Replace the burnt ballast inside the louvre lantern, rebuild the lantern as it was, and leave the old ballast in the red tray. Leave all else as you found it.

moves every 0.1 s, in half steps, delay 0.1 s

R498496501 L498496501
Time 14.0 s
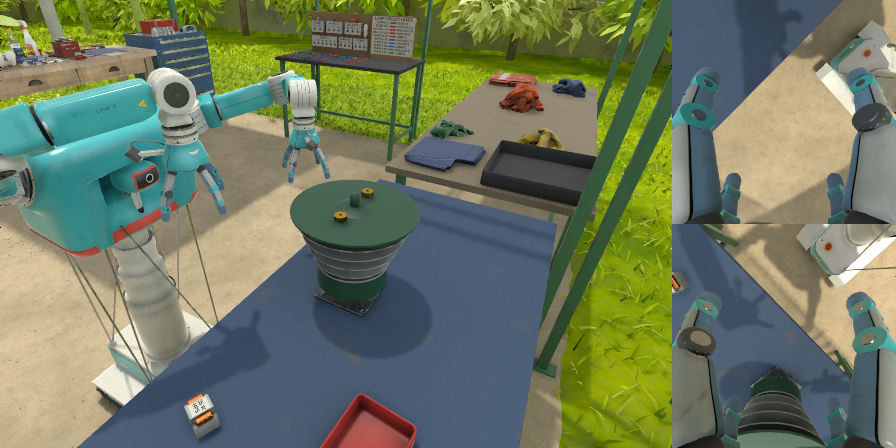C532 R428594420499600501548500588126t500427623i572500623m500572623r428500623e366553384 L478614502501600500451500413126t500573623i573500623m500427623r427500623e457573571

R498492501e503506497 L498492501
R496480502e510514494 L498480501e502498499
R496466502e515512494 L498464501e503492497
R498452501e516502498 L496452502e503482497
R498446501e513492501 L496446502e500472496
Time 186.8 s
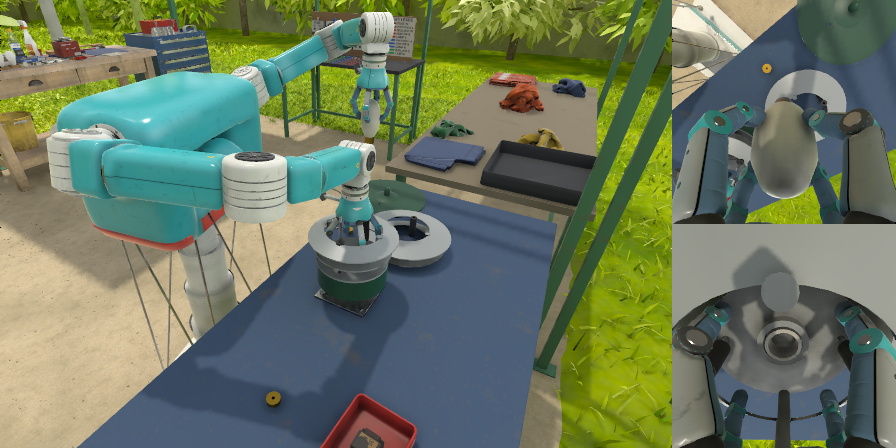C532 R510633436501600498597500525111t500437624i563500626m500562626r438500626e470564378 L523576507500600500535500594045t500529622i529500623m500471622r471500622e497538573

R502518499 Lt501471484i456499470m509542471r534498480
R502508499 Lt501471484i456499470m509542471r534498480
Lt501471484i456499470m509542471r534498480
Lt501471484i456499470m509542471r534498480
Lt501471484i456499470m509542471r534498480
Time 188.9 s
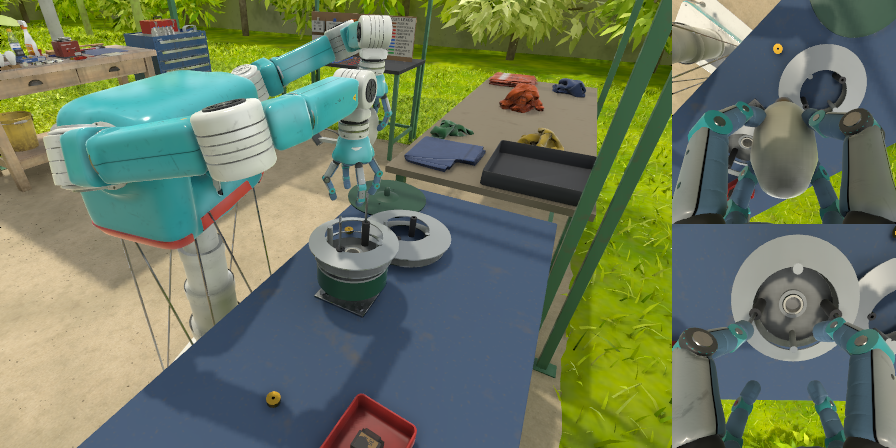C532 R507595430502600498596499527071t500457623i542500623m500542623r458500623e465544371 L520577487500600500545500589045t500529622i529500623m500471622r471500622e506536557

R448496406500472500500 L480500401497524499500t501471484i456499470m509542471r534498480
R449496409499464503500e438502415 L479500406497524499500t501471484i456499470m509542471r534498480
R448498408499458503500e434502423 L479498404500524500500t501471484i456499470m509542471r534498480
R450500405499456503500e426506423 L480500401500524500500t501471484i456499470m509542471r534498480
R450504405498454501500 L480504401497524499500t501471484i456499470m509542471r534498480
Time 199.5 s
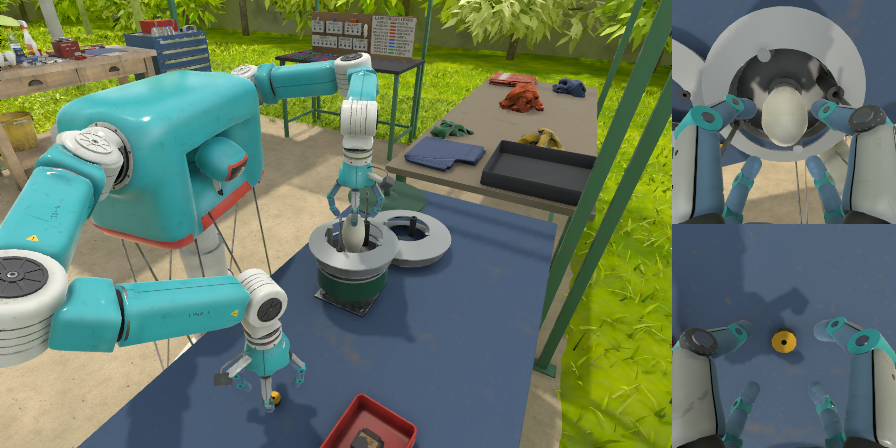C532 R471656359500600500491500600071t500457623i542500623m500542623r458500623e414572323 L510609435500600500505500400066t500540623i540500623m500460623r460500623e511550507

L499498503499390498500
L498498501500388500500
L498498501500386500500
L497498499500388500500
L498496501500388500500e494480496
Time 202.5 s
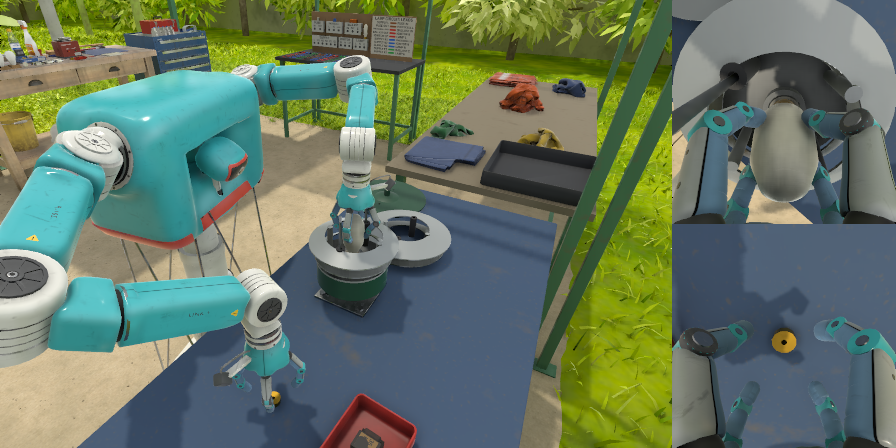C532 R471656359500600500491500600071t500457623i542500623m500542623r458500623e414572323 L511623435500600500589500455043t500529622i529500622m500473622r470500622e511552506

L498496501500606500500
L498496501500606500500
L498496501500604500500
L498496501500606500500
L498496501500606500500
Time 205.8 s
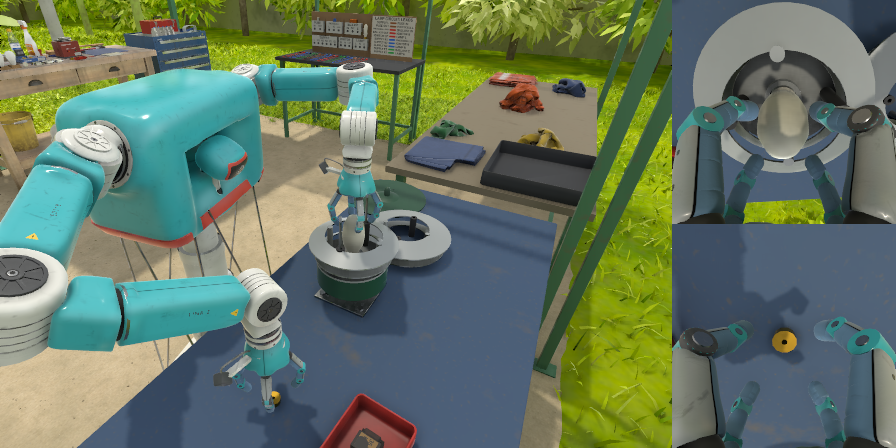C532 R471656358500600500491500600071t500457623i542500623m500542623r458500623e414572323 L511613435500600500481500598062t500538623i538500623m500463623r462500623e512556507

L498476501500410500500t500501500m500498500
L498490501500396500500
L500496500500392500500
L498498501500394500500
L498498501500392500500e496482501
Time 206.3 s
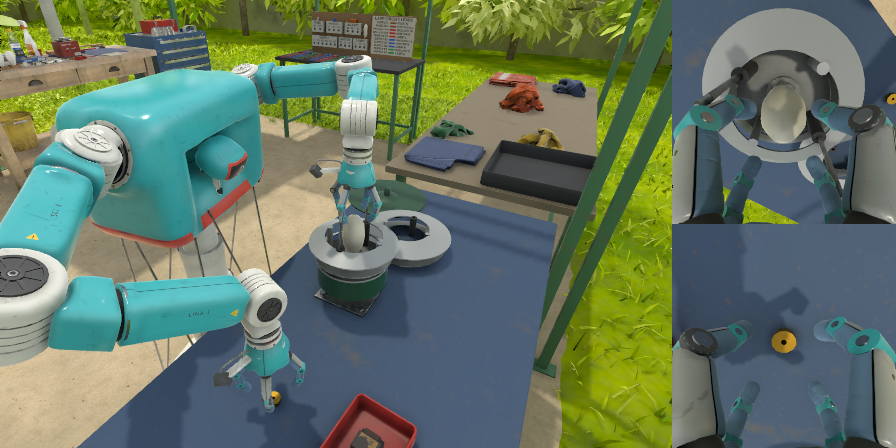C532 R471656359500600500491500600071t500457623i542500623m500542623r458500623e414572323 L511609435500600500412500548066t500539623i539500623m500460623r461500623e511551507

L498498501500392500500
L498496501500392500500
L498496501499394498500
L498498501502392499500
L498496501500394500500
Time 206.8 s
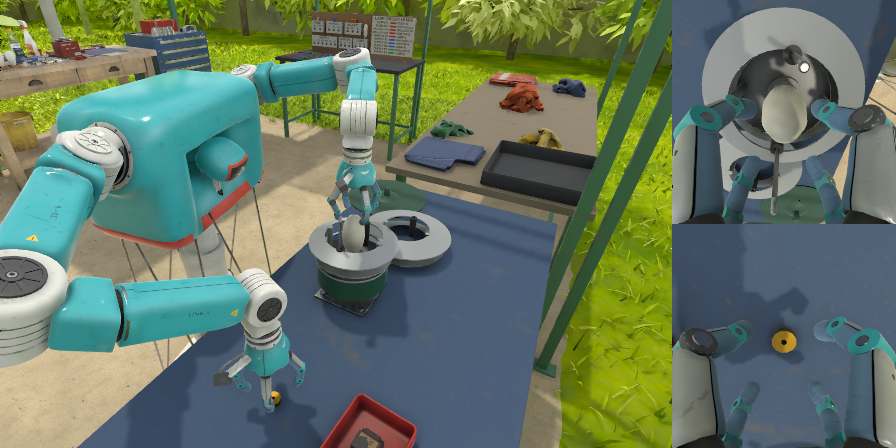C532 R471656359500600500491500600071t500457623i542500623m500542623r458500623e414572323 L510609435500600500412500452066t500539623i539500623m500460623r461500623e511548507

L498496501499392498500
L498498501500394500500
L498498501500394500500
L498498501500392500500
L498496501500394500500
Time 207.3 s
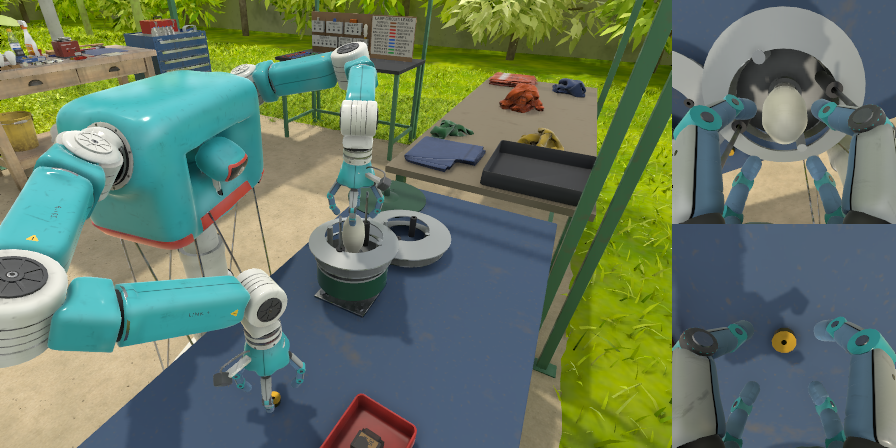C532 R471656358500600500491500600071t500457623i542500623m500542623r458500623e414572323 L510609435500600500495500400066t500539623i539500623m500460623r461500623e510545507

L498496501500394500500e492478494
L498498501499394498500
L498496501501394497500
L498496501500392500500
L500496500500392500500
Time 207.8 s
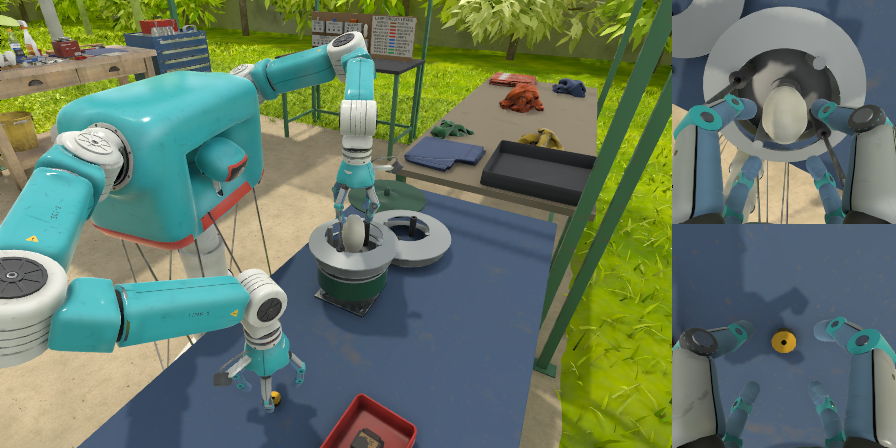C532 R471656359500600500491500600071t500457623i542500623m500542623r458500623e414572323 L510609435501600500582500442066t500539623i539500623m500460623r461500623e508539506

L498498501500394500500
L498502501500394500500
L498510501500398500500
L498526501500424500500
L498540501500456500500
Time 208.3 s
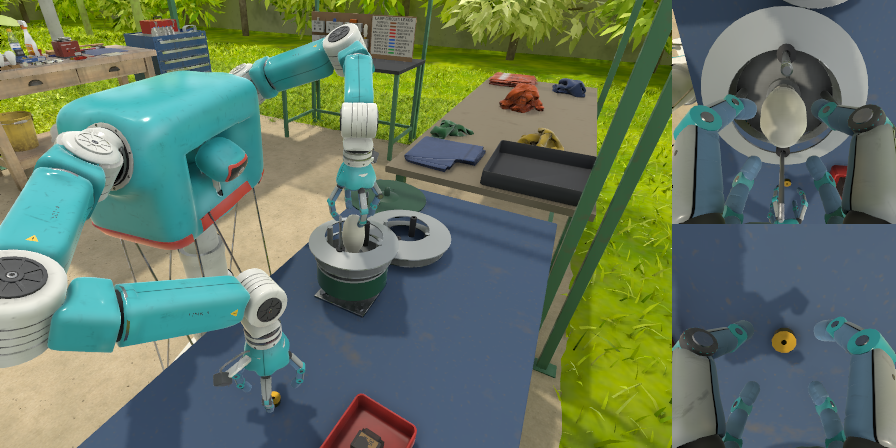C532 R471656359500600500491500600071t500457623i542500623m500542623r458500623e414572323 L510611435500600500594500535066t500539623i539500623m500460623r461500623e506535504

L498546501500480500500
L498544501500492500500
L498530501500496500500
L500518500
hold
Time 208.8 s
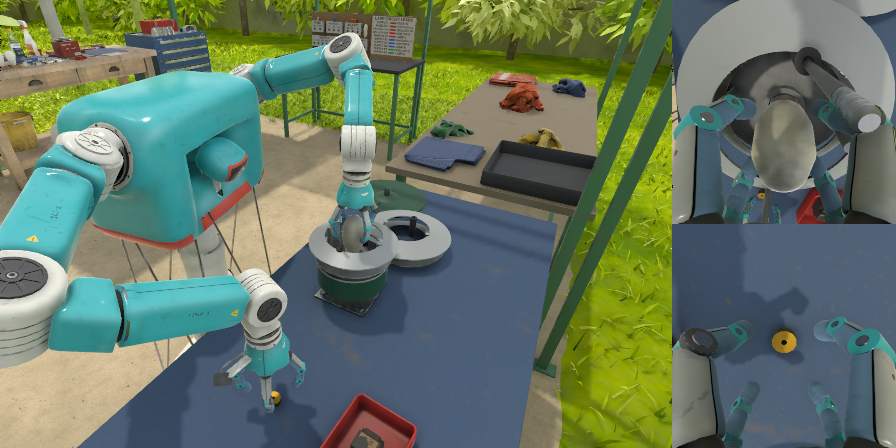C532 R471656359500600500491500600071t500457623i542500623m500542623r458500623e414572323 L510622435500600500587500549066t500539623i539500623m500460623r461500623e506540502

L498500501
hold
hold
L498496501500504500500t500492500i492500500m500508500r508500500
L498496501500508500500t500488500i489500500m500512500r511500500
L498496501499510498500t500497500i497500500m500503500r502500500
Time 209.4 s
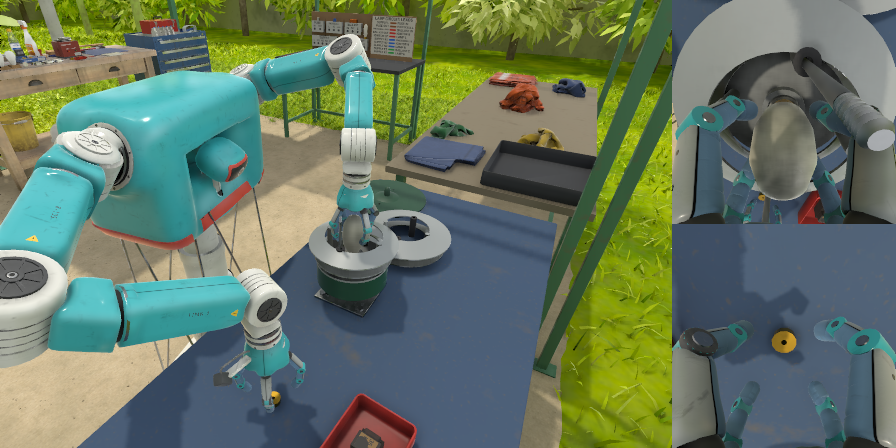C532 R471656359500600500491500600071t500457623i542500623m500542623r458500623e414572323 L510623435500600500588500547058t500535623i536500623m500464623r464500623e507541501

L498498501499510498500t500491498i486500497m500514497r514500497
L498498501500514500500t500480492i472500488m500528488r528500488
L498498501500522500500t500469483i459500475m500541474r541500475
L500496500500552500500t500468481i461500474m500541472r540500473
L500496500500584500500t500469482i462500475m500540473r540500474
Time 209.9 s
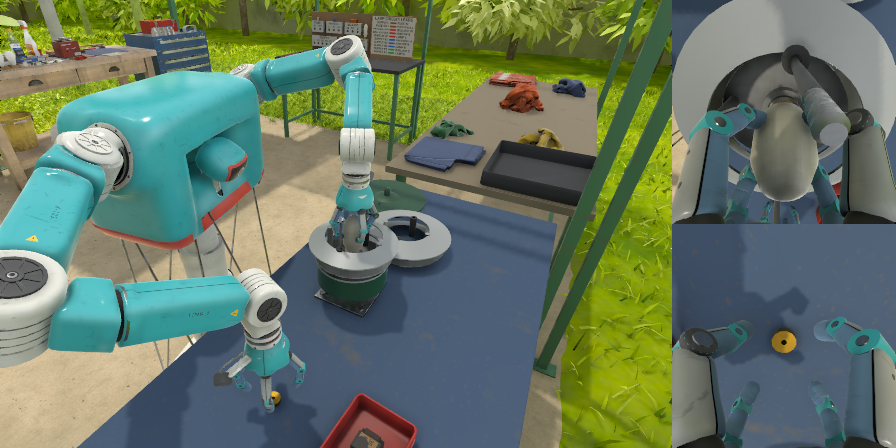C532 R471656359500600500491500600071t500457623i542500623m500542623r458500623e414572323 L510623435501600500595500530044t500529622i527500621m500472622r472500622e507541502

L500496500500600500500t500469483
L500496500500602500500
L498496501500602500500e504508505
L498496501500604500500
L498496501500602500500
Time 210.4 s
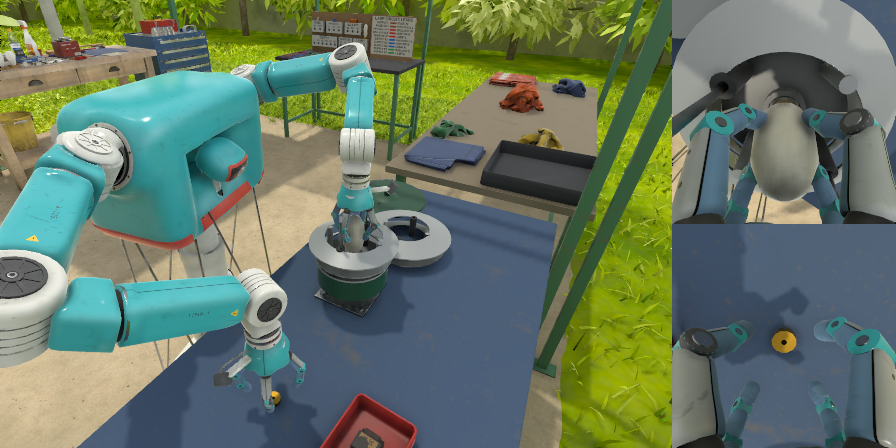C532 R471656359500600500491500600071t500457623i542500623m500542623r458500623e414572323 L510623435501600500581499441044t500529622i526500621m500472622r472500622e509545503

L498496501500602500500
L498496501500602500500
L498496501500604500500
L498496501500604500500
L498496501502604499500
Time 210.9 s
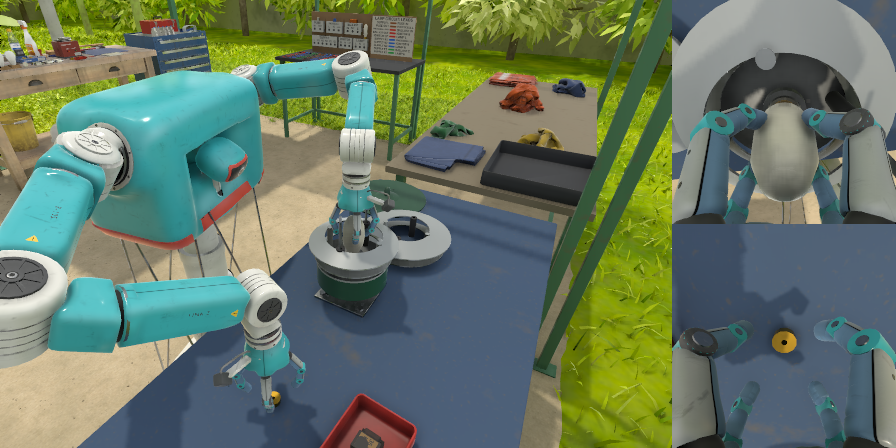C532 R471656358500600500491500600071t500457623i542500623m500542623r458500623e414572323 L511624435500600499498499400044t500529622i526500621m500472622r472500622e510550505

L499496503502604499500
L499496503500602500500
L499496503500602500500
L499496503500602500500
L499496503500602500500e501502502
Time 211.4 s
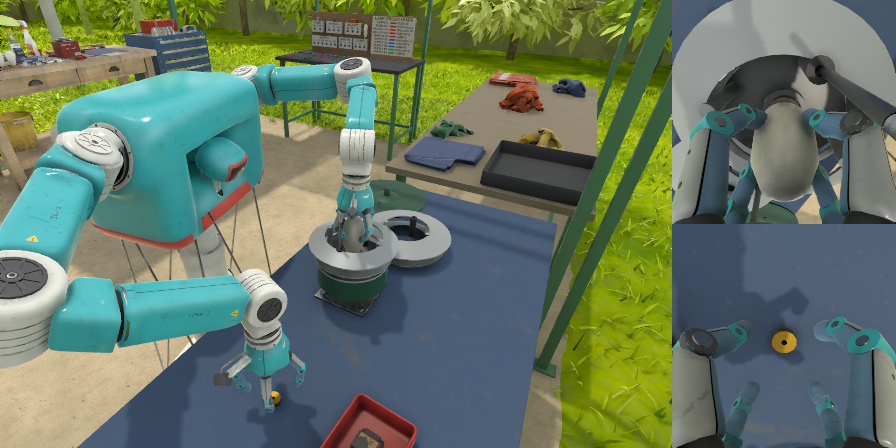C532 R471656358500600500491500600071t500457623i542500623m500542623r458500623e414572323 L510624435500600499416500446044t500529622i526500621m500472622r472500622e511553506

L499496503500602500500
L499496503502602499500
L499496503502604499500
L499496503500602500500
L501496502500602500500
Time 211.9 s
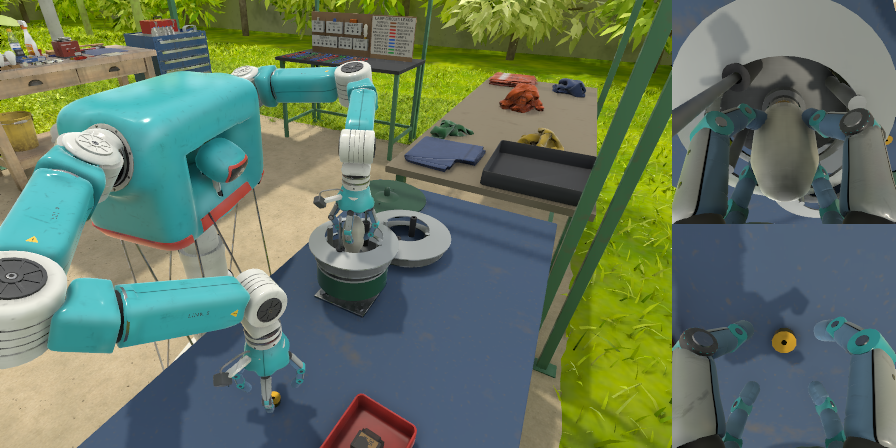C532 R471656358500600500491500600071t500457623i542500623m500542623r458500623e414573323 L510624435500600500408500539044t500529622i527500621m500472622r472500622e511555506

L501496502500604500500
L501496502500598500500
L501496502500562500500
Lt500469483m499540474r538501474
Li460501473m499539474r537501475
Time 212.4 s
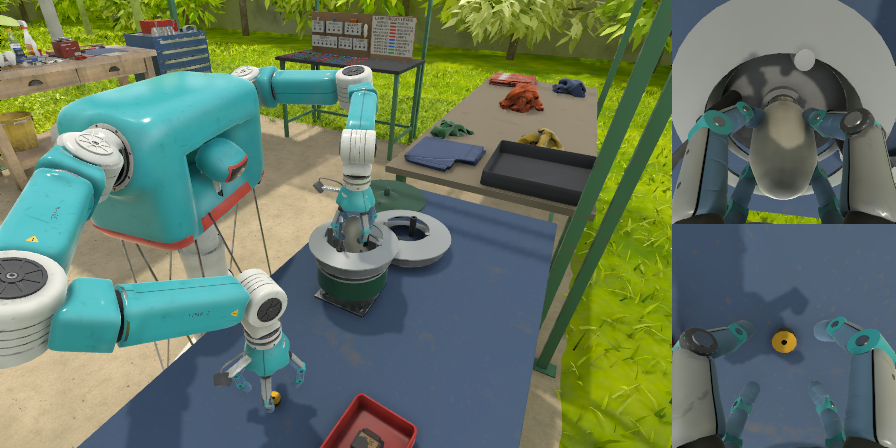C532 R471656358500600500491500600071t500457623i542500623m500542623r458500623e414573323 L511624435500600500456500590044t500530622i529500622m500472622r474500621e512558506

hold
Lt500476489i467501483m499532483r529501484
Lt500491497i487500496m500512496r511500496
L496496501t500501500i501500500m500499500r499500500
L496494501t500502500i502500500m500498500r498500500
L497490503t500502500i502500500m500497500r498500500
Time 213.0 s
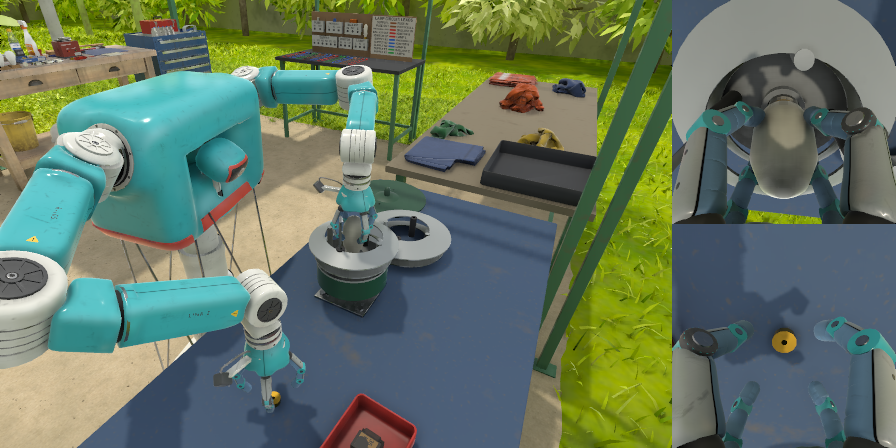C532 R471656358500600500491500600071t500457623i542500623m500542623r458500623e414573323 L511624435500600500457500590048t500532622i531500622m500470622r472500622e512558506

L498468501t500503500i503500500m500497500r497500500
L498440501t500509500i511500500m500489500r486500500
L498416501t500509501m500489501r487500501
L501402502e492442507
L510400511
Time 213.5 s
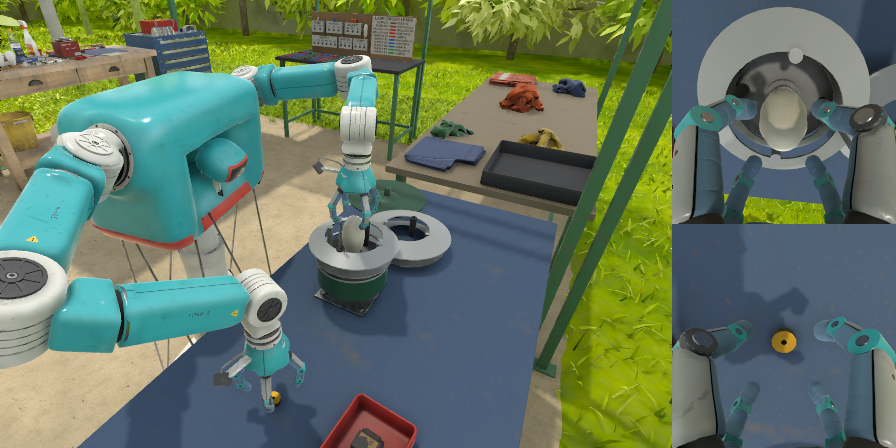C532 R471656359500600500491500600071t500457623i542500623m500542623r458500623e414573323 L510610435500600500459500591068t500541623i540500623m500459623r460500623e511552507

L523410526500494500500i501500501m500499500
L545442548500474500500
L563474563500452500500
L564492565500436500500
L557498557500426500500
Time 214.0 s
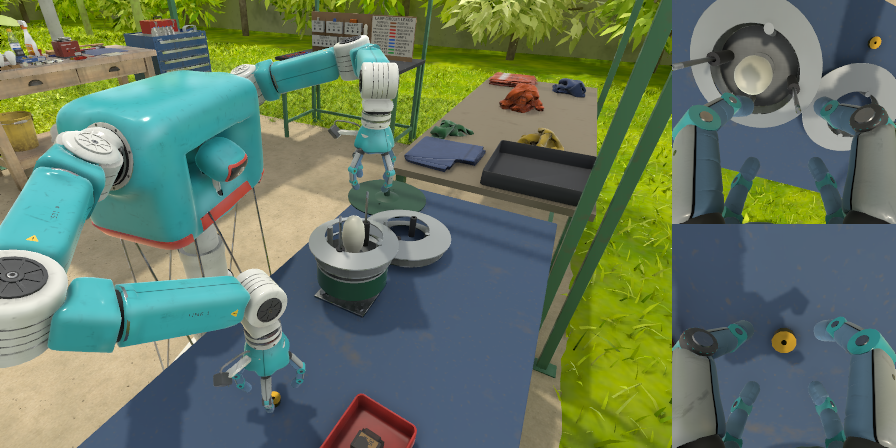C532 R471656359500600500491500600071t500457623i542500623m500542623r458500623e414572323 L522594446500600500437500578071t500542623i542500623m500458623r458500623e511541516

L550498551500424500500
L548498549500424500500
L548498549502426499500
L547498548502426499500e497492530
L548496549499424498500e497490530
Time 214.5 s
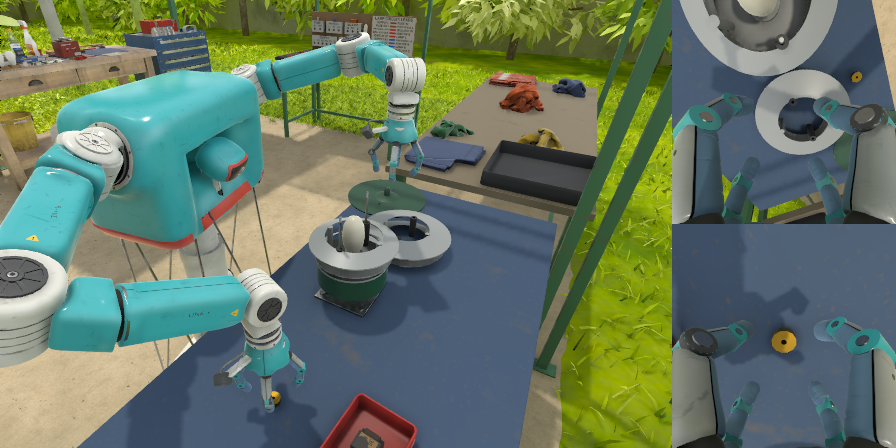C532 R471656359500600500491500600071t500457623i542500623m500542623r458500623e414572323 L536594460500600500401500517071t500542623i542500623m500458623r458500623e512541528

L546498550499424498500
L546506550500424500500
L545514546500426500500
L544526542502424499500
L538536538502424499500
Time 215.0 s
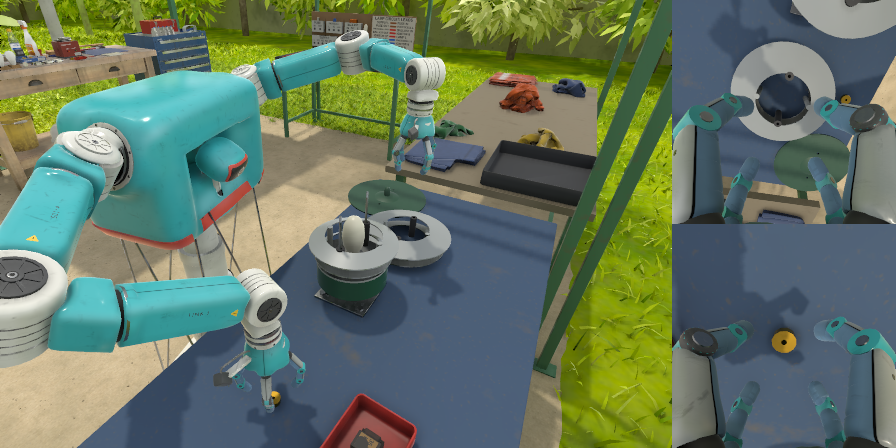C532 R471656359500600500491500600071t500457623i542500623m500542623r458500623e414572323 L550596473500600500415500447071t500542623i542500623m500458623r458500623e512541535

L530548532500426500500
L523554526499424498500
L517562520499424498500
L513564513500424500500e504520499
L508572510500424500500
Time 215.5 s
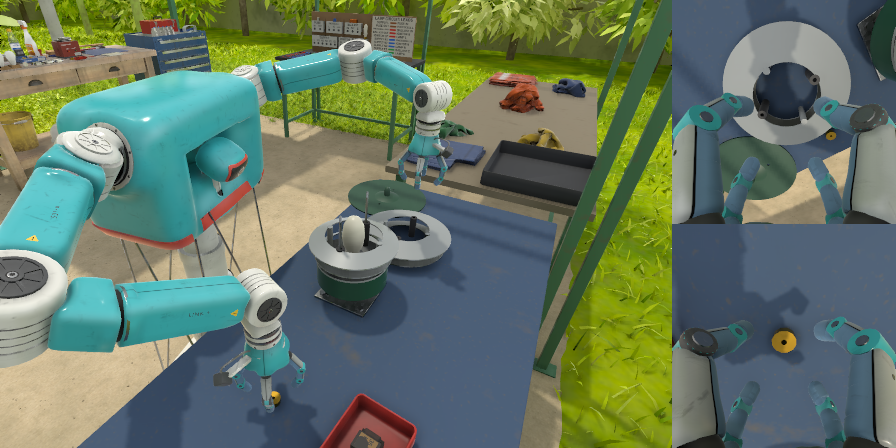C532 R471656359500600500491500600071t500457623i542500623m500542623r458500623e414572323 L557612480500600500471500404071t500542623i542500623m500458623r458500623e513547538

L504576507502428499500
L501586504502442499500
L500588500499460498500
L498576501499480498500
L498556501
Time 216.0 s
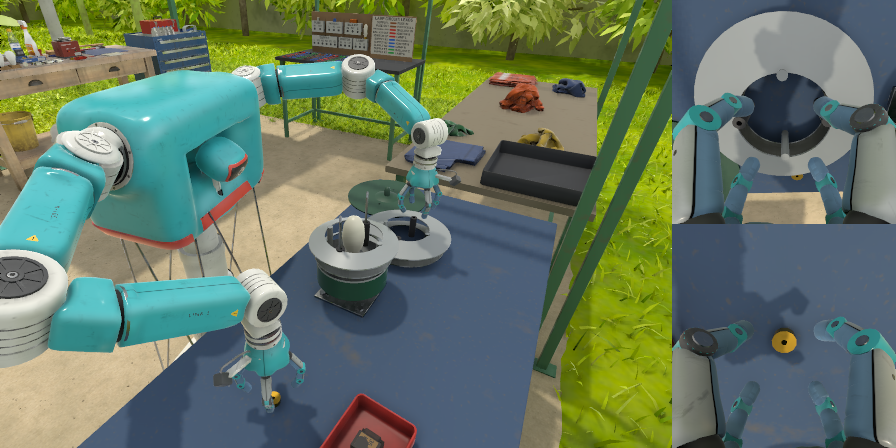C532 R471656358500600500491500600071t500457623i542500623m500542623r458500623e414572323 L558635481500600500524500403071t500542623i542500623m500458623r458500623e515557536

L498528501
L496508501500500500500
L498496501
hold
L496498501
L484514509
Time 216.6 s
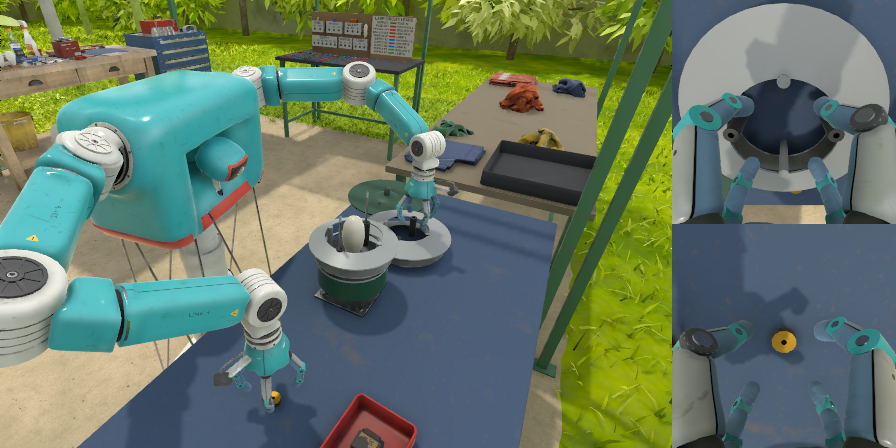C532 R471656359500600500491500600071t500457623i542500623m500542623r458500623e414572323 L558641482500600500525500403071t500542623i542500623m500458623r458500623e516561534

L470530518
L472544518
L480554511
L491556505
L497550503
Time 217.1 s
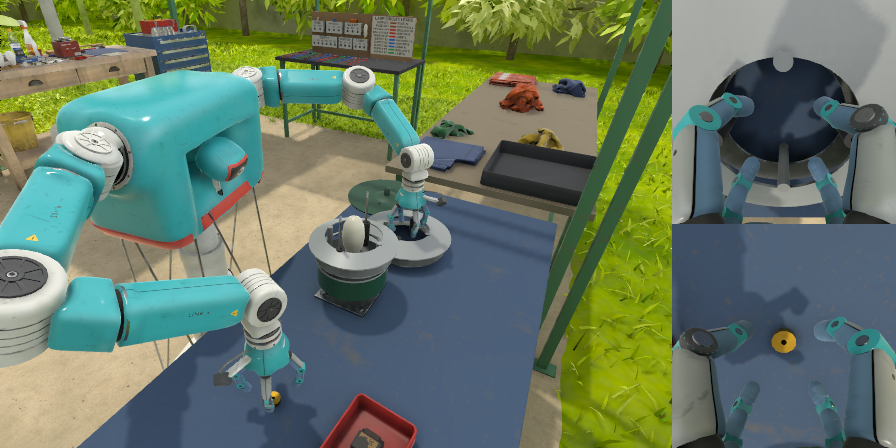C532 R471656359500600500491500600071t500457623i542500623m500542623r458500623e414572323 L553652485500600500525500403071t500542623i542500623m500458623r458500623e515565538

L498544501
L498538501
L498522501
hold
hold
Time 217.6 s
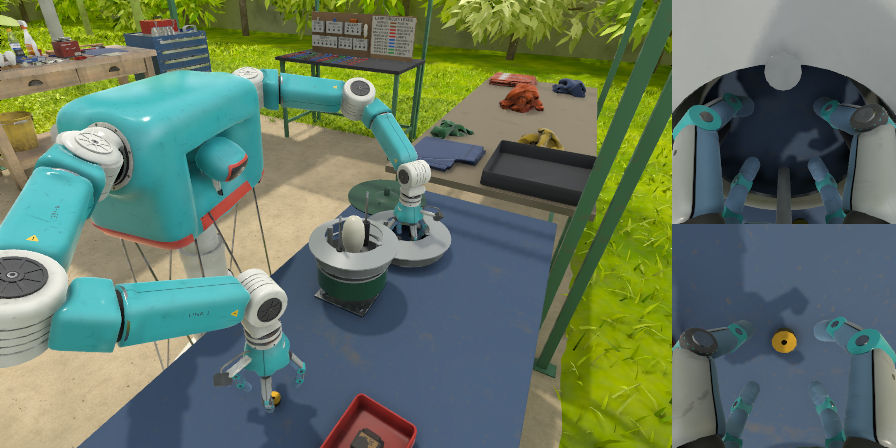C532 R471656359500600500491500600071t500457623i542500623m500542623r458500623e414572323 L553662485500600500525500403071t500542623i542500623m500458623r458500623e515573536

Lt500510500i511500500m500489500r489500500
Lt500512501i513500500m500487500r488500500
Lt500511501i512500500m500489500r489500500
Lt500508501i509500501m500492501r492500501
Lt500508501i507500501m500494501r494500501
Lt500508500i507500500m500494500r494500500
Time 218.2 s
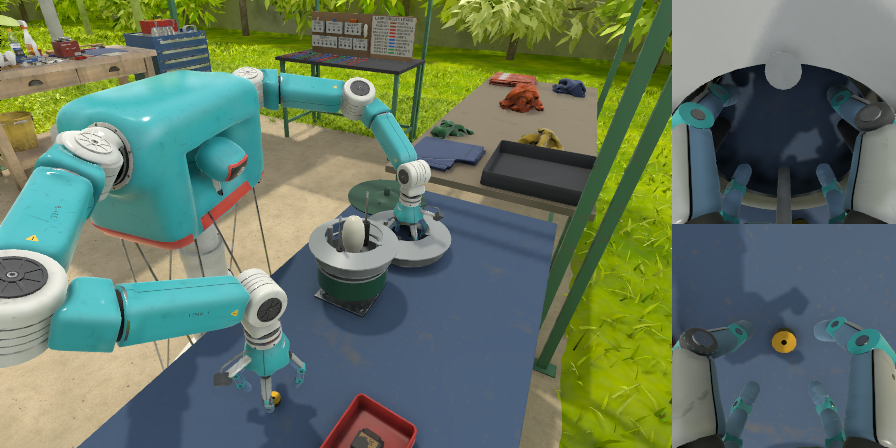C532 R471656359500600500491500600071t500457623i542500623m500542623r458500623e414572323 L553662485500600500525500403100t500557625i558500624m500443624r444500624e515573536

Lt500508499i507500499m500493500r494500500
Lt500509499i508500499m500493500r494500500
L500498500t500508499i508500499m500494500r495500500
Lt500509498i510500498m500491498r493500499
Lt500513495i514500496m500487496r491500498
Lt500518493i517500494m500483494r489500497
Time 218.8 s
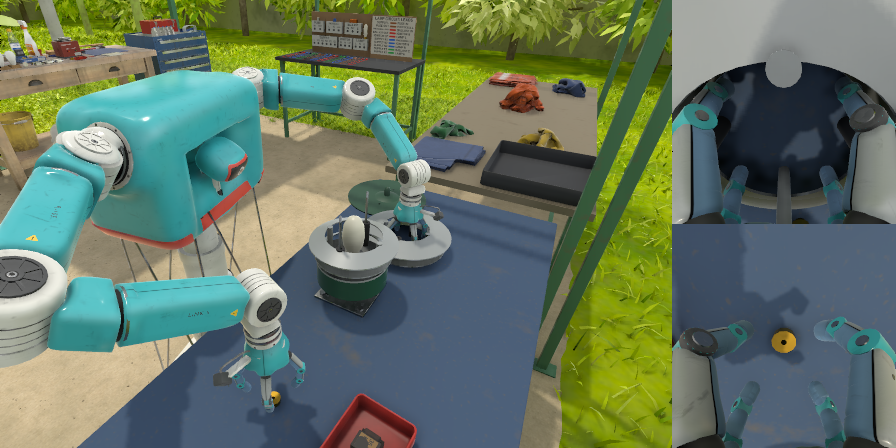C532 R471656359500600500491500600071t500457623i542500623m500542623r458500623e414572323 L553662485500600500525500403112t500563626i562500626m500438626r439500625e515573536

L498496501t500520491i519500493m500481493r487500496
L498484501t500523490r484500495
L498470501
L499452498
L499440498
L500428500
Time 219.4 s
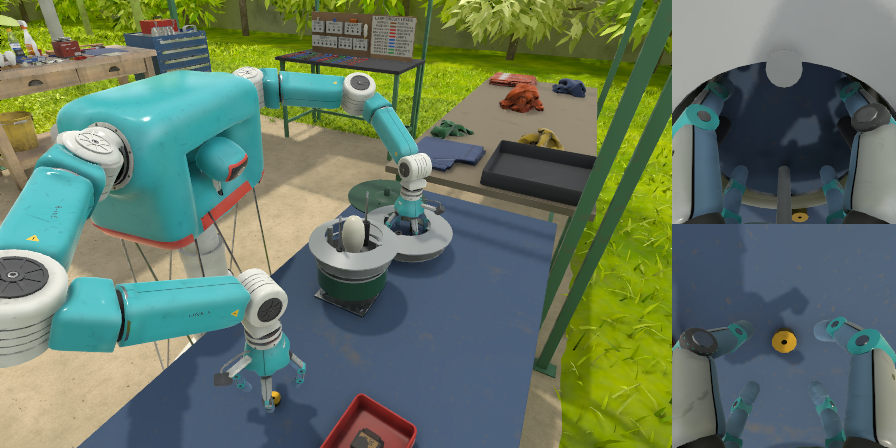C532 R471656359500600500491500600071t500457623i542500623m500542623r458500623e414572323 L553656485500600500525500403112t500563625i563500626m500438626r438500626e515569537

L501414502e499446515
L498402501e495440516
L497394499e493444517
L497390499e492444513
L498390501e489444512
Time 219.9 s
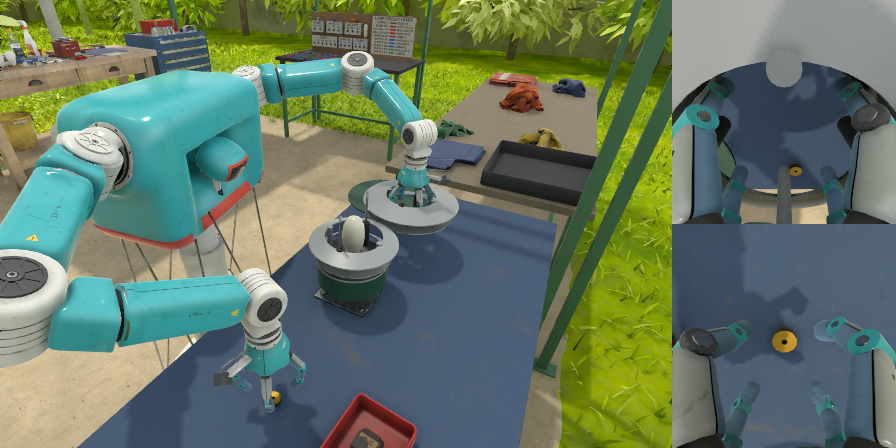C532 R471656359500600500491500600071t500457623i542500623m500542623r458500623e414572323 L553632485500600500525500403112t500563625i563500626m500438626r438500626e514555541

L497390499e487446511
L495390497e487450506
L489394491e487454500
L483394480e487452492
L472402467e488456483
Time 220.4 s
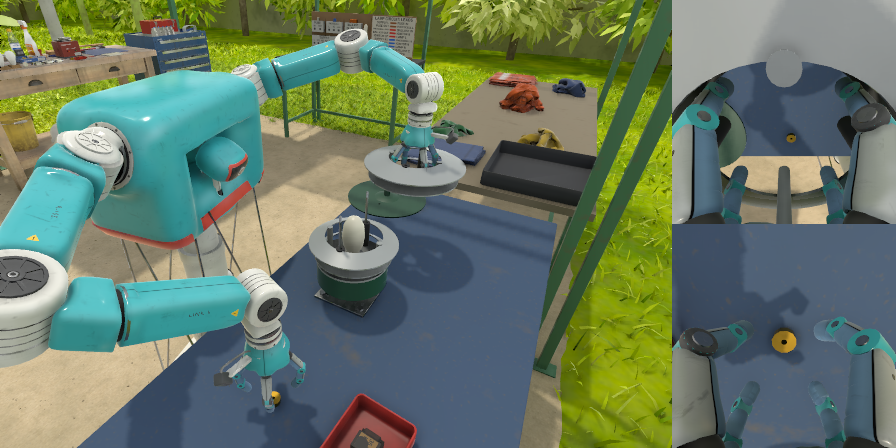C532 R471656359500600500491500600071t500457623i542500623m500542623r458500623e414572323 L551603484500600500525500403112t500563625i562500626m500438626r438500626e511541543

L460412454e487458475
L446436440e491466465
L438456428498500501500e493474458
L434478423e495482453
L432490421500500500500e496486444
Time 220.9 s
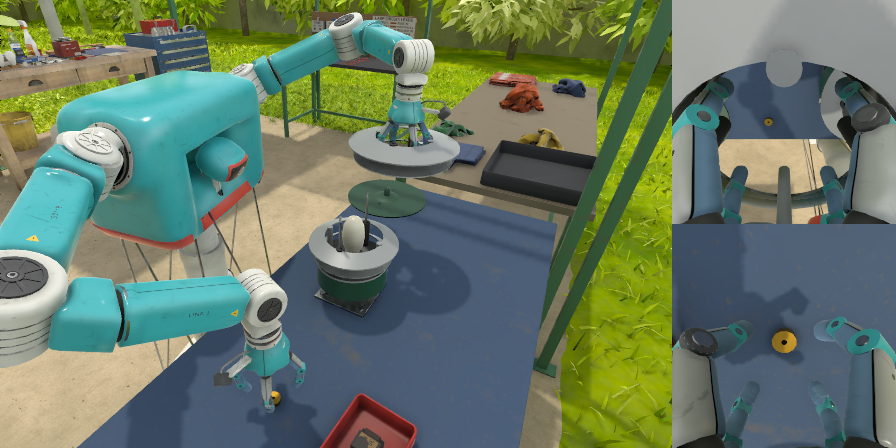C532 R471656359500600500491500600071t500457623i542500623m500542623r458500623e414572323 L539586468500600500525500403112t500563625i562500626m500438626r438500626e508531535

L431494420e495490441
L429494418e491490435
L432494421e489494436
L436494426e486494437
L443500437e485496442
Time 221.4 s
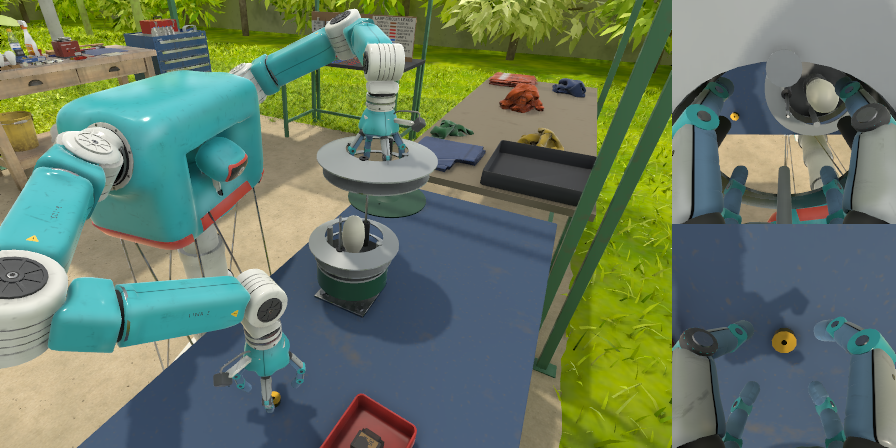C532 R471656358500600500491500600071t500457623i542500623m500542623r458500623e414572323 L520586446500600500525500403112t500563625i562500626m500438626r438500626e506528519

L453502446
L467510463
L480514479
L491508492
hold
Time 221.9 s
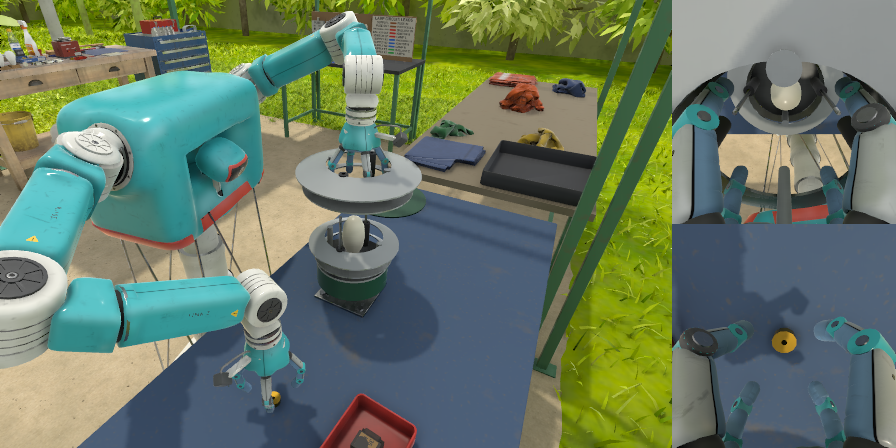C532 R471656358500600500491500600071t500457623i542500623m500542623r458500623e414572323 L511590435500600500525500403112t500563625i562500626m500438626r438500626e504529507

L496496501
hold
hold
L496502501
L492512501
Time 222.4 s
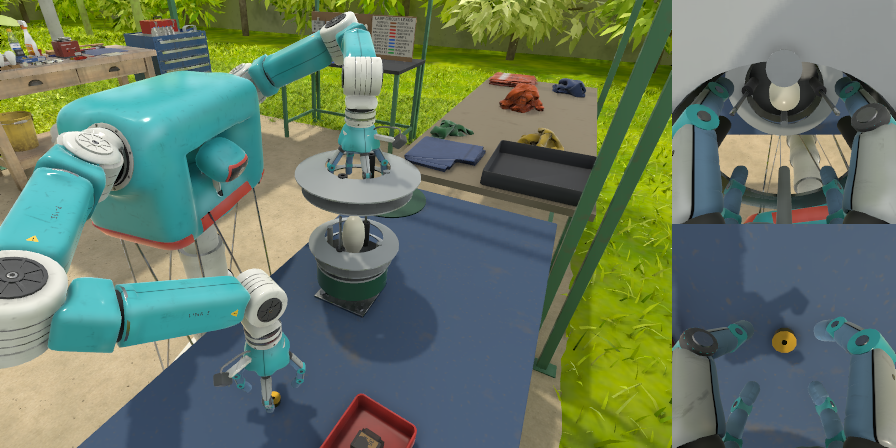C532 R471656358500600500491500600071t500457623i542500623m500542623r458500623e414572323 L511590435500600500525500403112t500563625i562500626m500438626r438500626e504529507

L492518501
L496518501
L498516501
L498516501
L498518501
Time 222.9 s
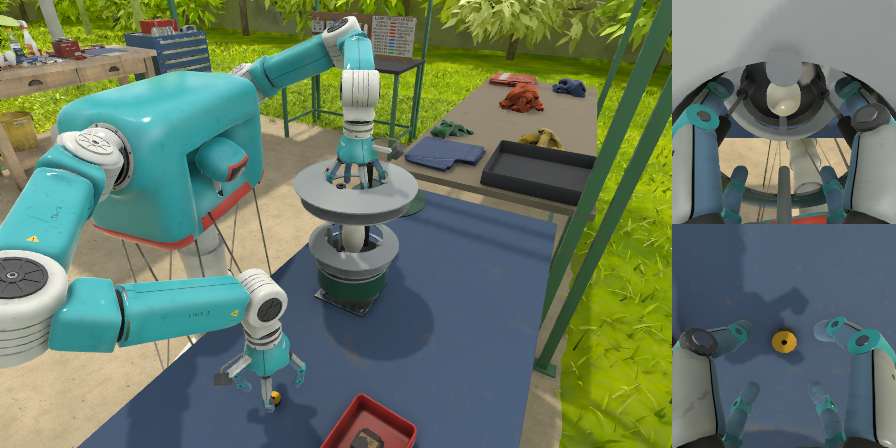C532 R471656359500600500491500600071t500457623i542500623m500542623r458500623e414573323 L510596435500600500525500403112t500563625i562500626m500438626r438500626e505531506

L498518501
L498518501
L498520501
L496528501
L496536501
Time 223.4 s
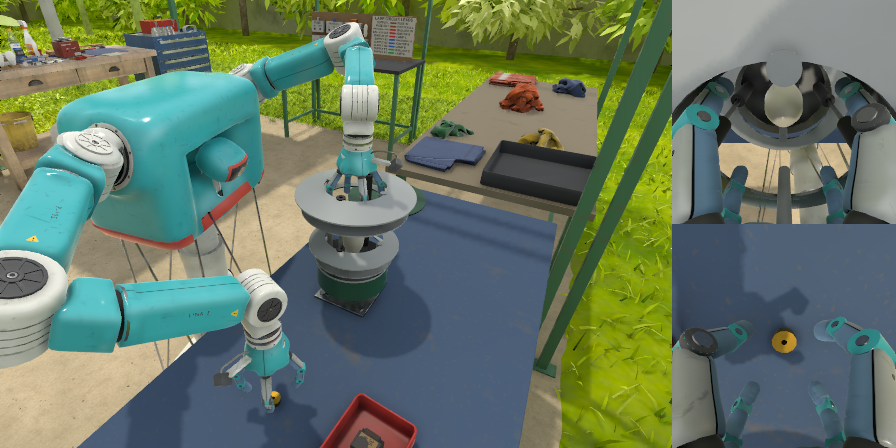C532 R471656359500600500491500600071t500457623i542500623m500542623r458500623e414573323 L510603435500600500525500403112t500563625i562500626m500438626r438500626e506535506

L499540503
L498540501
L498534501
L498526501
L498520501
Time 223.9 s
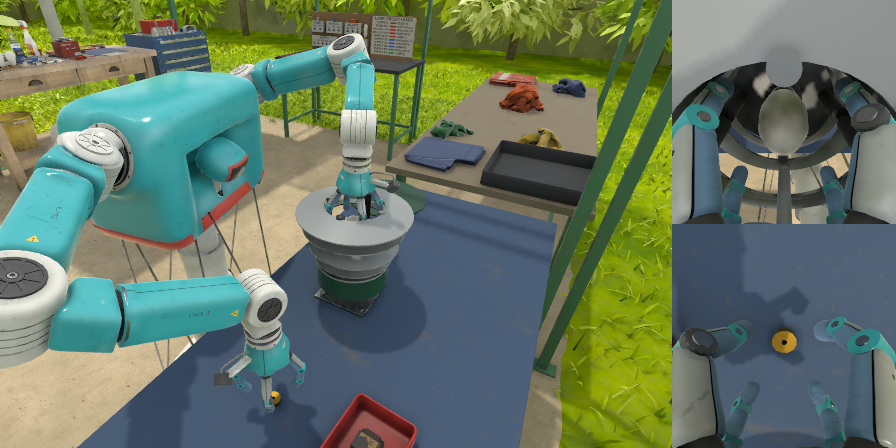C532 R471656358500600500491500600071t500457623i542500623m500542623r458500623e414573323 L510615435500600500525500403112t500563625i562500626m500438626r438500626e508540505

L498514501
L498504501
hold
hold
L498496501500500500500t500497498i499500497m500501497r501500497
L498492501t500492497i495500497m500505497r505500497
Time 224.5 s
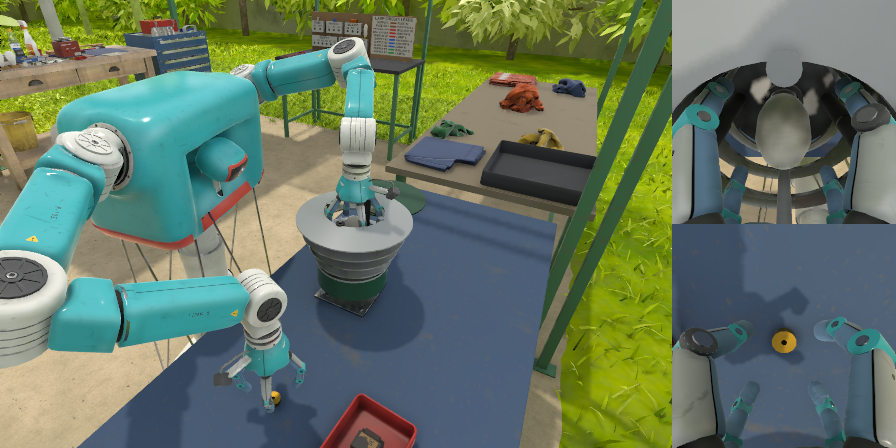C532 R471656358500600500491500600071t500457623i542500623m500542623r458500623e414572323 L510618435500600500525500403112t500563625i563500626m500438626r438500626e508543504

Lt500492498i495500498m500506498r506500498
L498492501t500492499i491500499m500510499r510500499
L498470501t500493500i489500500m500511500r511500500
L498446501t500494500i489500500m500512500r512500500
L499424503t500494500i490500500m500505500r505500500e490460508
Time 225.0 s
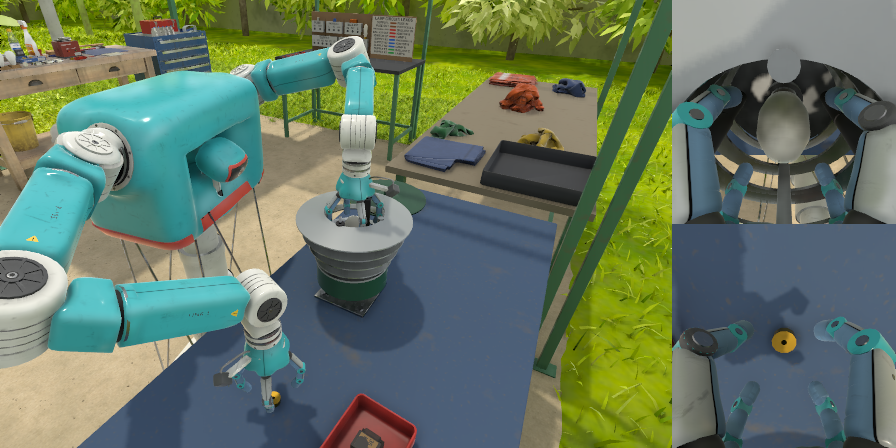C532 R471656359500600500491500600071t500457623i542500623m500542623r458500623e414573323 L510615435500600500525500403090t500552623i552500623m500449623r449500623e508541504

L499414503500494500500t500494500i495500500m500505500r505500500e485452507
L500426500500470500500t500493500i496500500m500504500r504500500
L500448500500444500500t500492500i481500497m500520497r520500497
L503464501500430500500t500498500i498500500m500502500r502500500
L503476501500426500500
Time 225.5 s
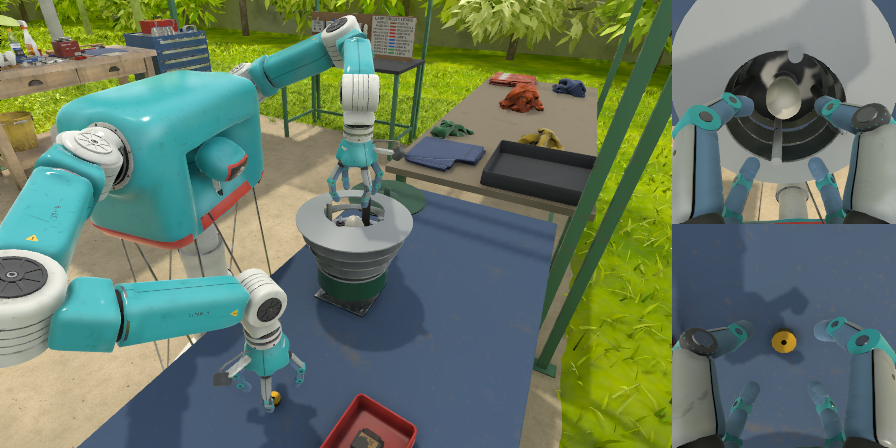C532 R471656359500600500491500600071t500457623i542500623m500542623r458500623e414572323 L510596435500600500546500411067t500542623i539500623m500461623r461500623e504530506

L503482501500436500500t500501500
L504484501500452500500
L503490501500474500500
hold
hold
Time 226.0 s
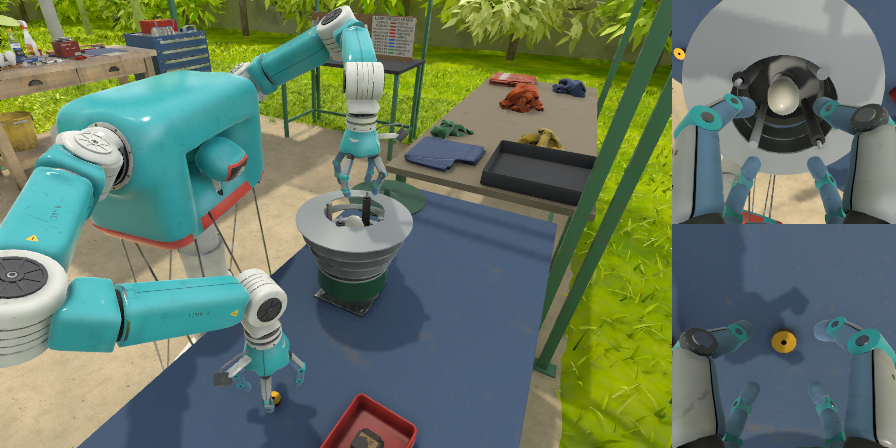C532 R471656359500600500491500600071t500457623i542500623m500542623r458500623e414572323 L512592435500600500583500445069t500542623i541500623m500459623r459500623e502526506

L505498528t500496500i496500500m500504500r504500500
L515498558t500488500i488500500m500512500r512500500
L523496583t500488500i488500500m500512500r512500500
L525496595t500495499i492500498m500507498r507500498
L525498601t500485495i477500492m500522492r522500492e504488594
